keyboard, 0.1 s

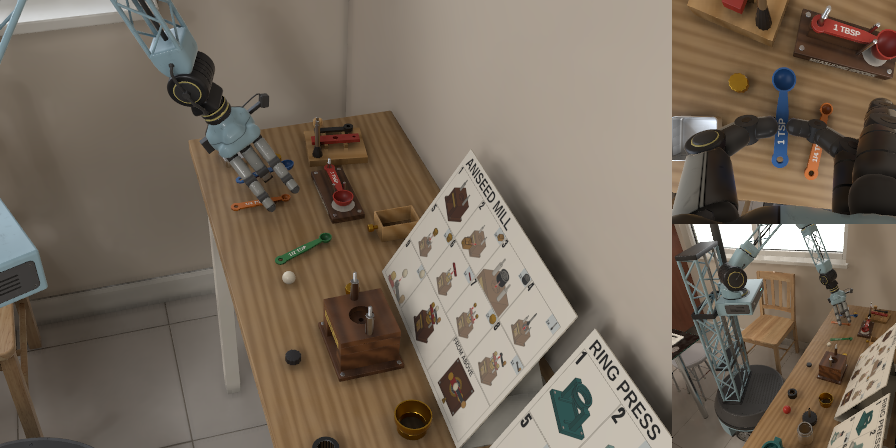R -140 1121 1528, 45 88 12, 42 -9 -91, 9, tips 0 -19 159, 30 113 167, 0 13 161, -30 114 166. Camera 1156, 1 64 77, 100 -1 0

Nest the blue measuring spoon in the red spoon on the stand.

> a1 r12 s1 k1 q1 x9 ring 0 -1 1
